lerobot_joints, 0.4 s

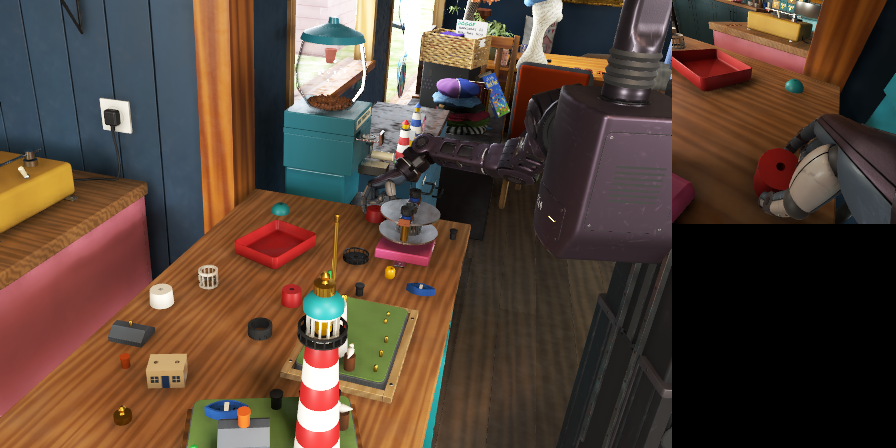R joints 162 127 -147 63 97 -63 -30, 337 -543 22, 12 45 -88, 97 -25 1, 25, tips 13 13 104, 13 65 105, 6 36 58, -9 34 53, -18 33 47. Torso joints 739. Base. Camera 440 832 652, 0 -90 -44, -100 -2 5
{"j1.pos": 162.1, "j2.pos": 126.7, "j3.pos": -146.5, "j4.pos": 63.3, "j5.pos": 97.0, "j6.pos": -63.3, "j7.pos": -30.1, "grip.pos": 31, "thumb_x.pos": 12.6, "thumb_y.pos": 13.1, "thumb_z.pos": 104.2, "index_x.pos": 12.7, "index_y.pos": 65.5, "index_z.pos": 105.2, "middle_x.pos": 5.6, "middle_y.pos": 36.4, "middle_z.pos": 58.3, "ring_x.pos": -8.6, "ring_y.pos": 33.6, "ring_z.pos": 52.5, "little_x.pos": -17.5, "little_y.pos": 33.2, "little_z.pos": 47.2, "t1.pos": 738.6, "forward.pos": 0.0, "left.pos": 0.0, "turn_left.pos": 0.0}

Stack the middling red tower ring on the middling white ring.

{"j1.pos": 155.2, "j2.pos": 123.7, "j3.pos": -141.7, "j4.pos": 77.2, "j5.pos": 96.7, "j6.pos": -65.1, "j7.pos": -19.1, "grip.pos": 13, "thumb_x.pos": 13.9, "thumb_y.pos": 27.6, "thumb_z.pos": 101.4, "index_x.pos": 14.1, "index_y.pos": 49.8, "index_z.pos": 102.3, "middle_x.pos": 5.7, "middle_y.pos": 36.4, "middle_z.pos": 54.8, "ring_x.pos": -8.6, "ring_y.pos": 33.5, "ring_z.pos": 49.6, "little_x.pos": -17.4, "little_y.pos": 33.2, "little_z.pos": 44.9, "t1.pos": 738.6, "forward.pos": -0.1, "left.pos": 0.2, "turn_left.pos": 0.0}
